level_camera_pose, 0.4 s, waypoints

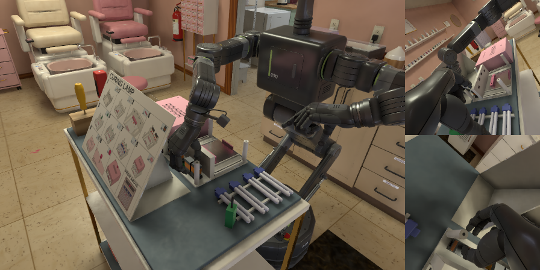R -29 502 636, 18 97 17, -79 24 -56, 28, tips 15 24 124, 24 67 126, 6 67 125, -10 41 63, -22 40 57. L 273 373 610, -37 91 20, 80 42 -43, 65, tips 15 9 124, 15 -99 126, 6 -43 74, -10 -40 66, -22 -39 60. Base. Camera 577, 1 53 85, 100 -2 0
R493625409518597517421524444028t500500500i500500500m500500500r500500500l500500500 L568593403463591520580542457065t500500500i500500500m500500500r500500500l500500500 B500500500

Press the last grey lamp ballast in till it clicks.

R493630409517597517420524444018t499504500l500500501 L568593403463591520580542457064t499499500i500497499m500499499 B500500499
